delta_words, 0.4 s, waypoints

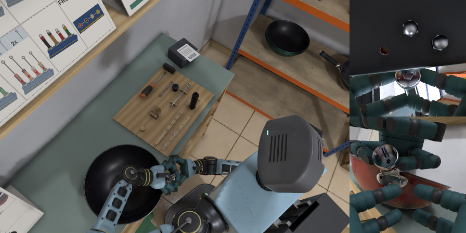R 54 1028 278, -92 -31 -23, -13 -32 94, 13, tips 19 -15 110, 19 15 109, -19 14 109, -19 -15 109. L 103 983 246, 87 48 15, -10 -12 99, 20, tips 19 18 107, 19 -18 108, -19 -5 107, -19 5 106. Base. Camera 1090, 8 88 46, 100 -9 0

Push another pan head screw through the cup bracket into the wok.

R right 51 up 61 away 61 tipaway 1 ccw 9 tipleft 2 open 1t500500499i500500500m500500500r500500501 L left 2 up 4 away 9 tipnear 8 ccw 3 tipright 3 close 15t500489491i500518486m500514488r500486488 B500501500
